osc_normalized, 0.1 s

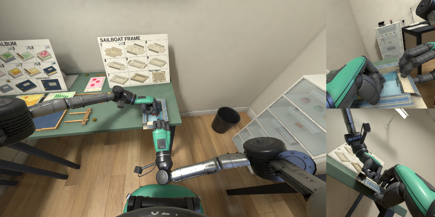R 432 38 12, 87 11 -47, 47 5 88, 22, tips 15 28 124, 21 65 125, 4 66 125, -12 65 122, -27 67 110. L 507 46 12, -28 -46 -84, -36 86 -36, 0, tips 21 -44 80, 17 -46 124, 6 -44 74, -10 -40 66, -22 -39 60. Base. Head 1 41. Camera 152 2 492, 64 1 -77, 1 -100 0

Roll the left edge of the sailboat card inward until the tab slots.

[-0.001, -0.001, 0.008, 0.000, 0.000, 0.000, 0.60, 0.000, 0.000, 0.000, 0.000, 0.000, 0.000, 0.000, 0.000, 0.000, 0.000, 0.000, 0.000, 0.000, 0.000, 0.000, 0.000, 0.000, 0.000, 0.000, 0.000, 0.000, 1.00, 0.000, 0.000, 0.000, 0.000, 0.000, 0.000, 0.000, 0.000, 0.000, 0.000, 0.000, 0.000, 0.000, 0.000, 0.000, 0.000, 0.000, 0.000, 0.000, 0.000]
